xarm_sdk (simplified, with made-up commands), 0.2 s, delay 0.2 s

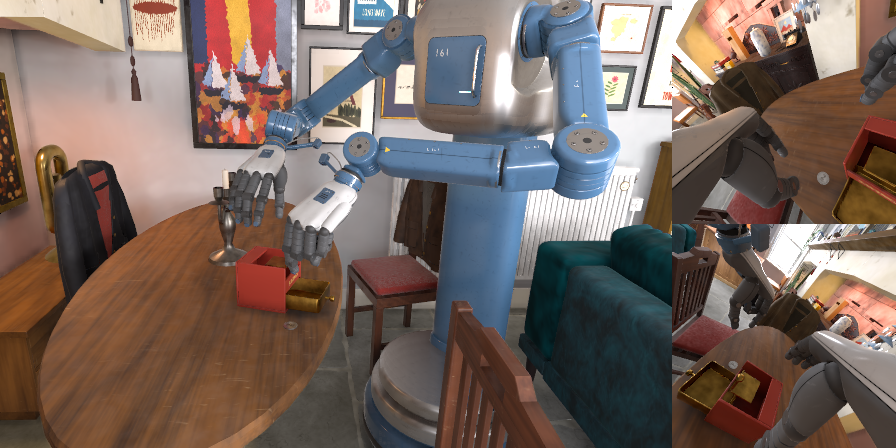R 664 -227 224, 15 9 -98, 85 49 17, 136, tips 21 -19 173, 30 152 175, 6 153 176, -18 154 171, -40 150 143. L 728 -5 181, 1 -14 -99, -100 -3 0, 23, tips 21 -35 176, 22 -98 178, 9 -62 106, -14 -57 94, -30 -56 85. Camera 1367 704 583, -69 -66 -31, -70 71 3
right.set_servo_cartesian([663.8, -226.9, 224.4, 170.0, -0.2, 119.8])
right.set_gripper_position(850)
right.move_thumb(21.3, -19.4, 173.1)
right.move_index(29.9, 152.3, 174.5)
right.move_middle(5.7, 153.4, 175.9)
right.move_ring(-18.2, 153.6, 170.6)
right.move_little(-39.9, 150.4, 143.1)
left.set_servo_cartesian([727.9, -4.8, 181.4, -179.8, -8.1, -88.0])
left.set_gripper_position(147)
left.move_thumb(21.3, -34.9, 176.3)
left.move_index(21.8, -97.6, 178.4)
left.move_middle(9.0, -61.9, 105.7)
left.move_ring(-14.2, -57.0, 93.7)
left.move_little(-30.5, -55.7, 84.8)

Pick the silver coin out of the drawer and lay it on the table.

finish()
